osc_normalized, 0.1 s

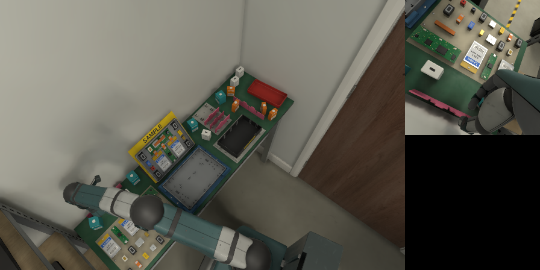R 717 50 913, 53 -28 -80, -71 37 -60, 4, tips 15 27 124, 20 49 107, 6 43 71. Base. Camera 104 144 2134, 26 -41 -87, -89 -45 -5

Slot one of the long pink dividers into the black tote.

[0.013, 0.003, -0.051, 0.000, 0.000, 0.035, 0.93, 0.000, 0.000, 0.000, 0.000, 0.000, 0.000, 0.000, 0.000, 0.000, 0.000, 0.000, 0.000]
